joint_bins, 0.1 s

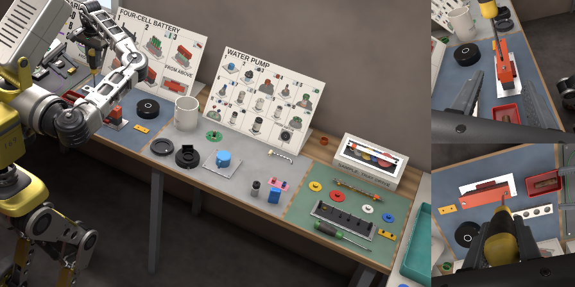R joints 102 3 -81 75 -81 102 -109, 437 47 253, 0 0 -100, -6 100 0, 29. L joints 28 51 -21 104 -65 74 -85, 425 160 166, 5 -91 -42, -92 12 -37, 50. Torso joints 382. Base. Camera -790 -1109 1381, 67 33 -67, 53 -84 11

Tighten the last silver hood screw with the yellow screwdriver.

128 127 129 127 127 128 112 1 128 128 128 128 128 128 128 117 128 128 128 128
